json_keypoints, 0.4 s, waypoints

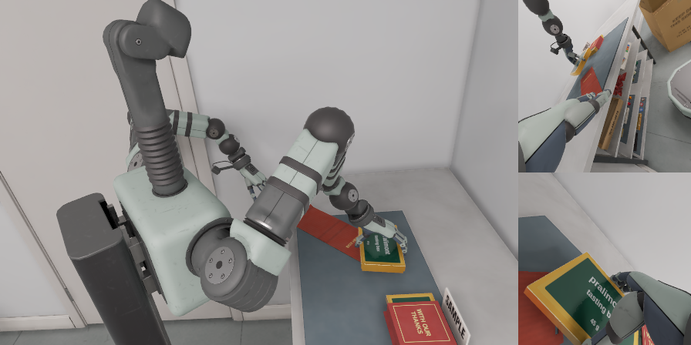R 514 -128 66, 0 1 -100, 74 -67 -1, 81, tips 13 -19 98, 18 96 100, 3 94 103, -10 94 100. L 393 300 52, 0 0 -100, -35 94 0, 40, tips 57 -74 73, 29 -121 81, 4 -132 82, -19 -122 82. Base. Camera -89 -620 799, 41 74 -53, 83 -54 -11
{"right": {"points": [514.1, -128.4, 186.3, 476.5, -93.8, 66.6, 551.0, -161.3, 66.0], "thumb": [13.0, -19.3, 97.9], "index": [18.1, 96.0, 100.1], "middle": [3.2, 93.9, 103.0], "ring": [-10.3, 94.5, 99.5]}, "left": {"points": [393.2, 300.8, 172.0, 382.8, 328.4, 51.9, 404.0, 272.3, 52.2], "thumb": [57.3, -73.7, 73.2], "index": [28.5, -120.7, 81.0], "middle": [4.2, -131.7, 82.4], "ring": [-19.0, -121.9, 81.5]}, "base": [0.0, 0.0, 0.000]}

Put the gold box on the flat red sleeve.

{"right": {"points": [514.8, -109.8, 185.0, 466.0, -95.7, 65.2, 563.3, -121.3, 64.8], "thumb": [10.2, -17.7, 98.2], "index": [17.7, 88.5, 103.0], "middle": [4.2, 86.0, 105.0], "ring": [-9.3, 90.5, 101.5]}, "left": {"points": [393.2, 300.6, 172.0, 382.8, 328.5, 51.9, 404.1, 271.9, 52.2], "thumb": [57.3, -73.7, 73.1], "index": [28.8, -122.6, 77.7], "middle": [4.3, -131.8, 82.2], "ring": [-19.4, -124.0, 79.0]}}
